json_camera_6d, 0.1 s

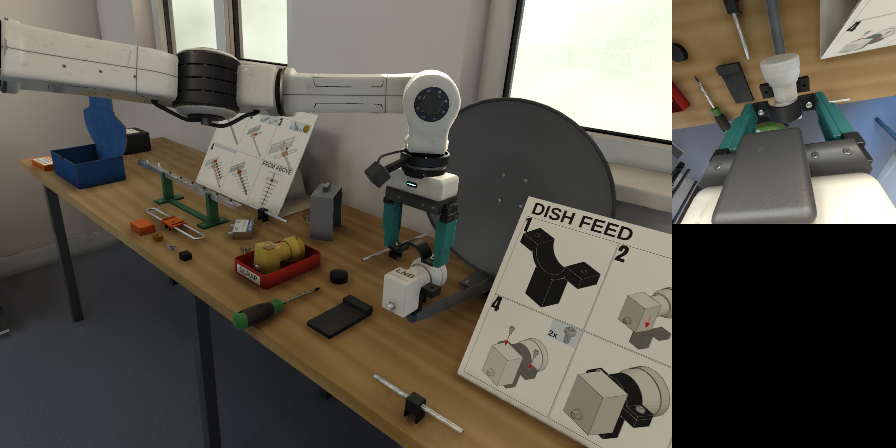R 123 36 766, -3 92 39, 71 29 -64, 83. Base. Camera 526, 2 -92 -39
{"arm": {"position": [0.123, 0.036, 0.766], "rotation": [0.702, -0.256, 0.665, 0.712, 0.292, -0.639], "gripper": 0.083}, "base": [0.000, 0.000, 0.000]}

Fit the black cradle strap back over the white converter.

{"arm": {"position": [0.127, 0.040, 0.769], "rotation": [0.702, -0.263, 0.661, 0.711, 0.290, -0.640], "gripper": 0.077}, "base": [0.000, 0.000, 0.000]}
